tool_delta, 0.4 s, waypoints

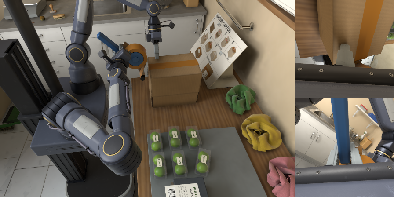R -154 478 804, -10 0 100, 74 -67 7, 22. L 21 576 877, 5 90 -43, 9 -43 -90, 0. Base. Camera 1657, -3 71 71, 100 5 0

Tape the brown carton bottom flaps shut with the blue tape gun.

R502510476505495502478 L500499499501499500501 B500500500
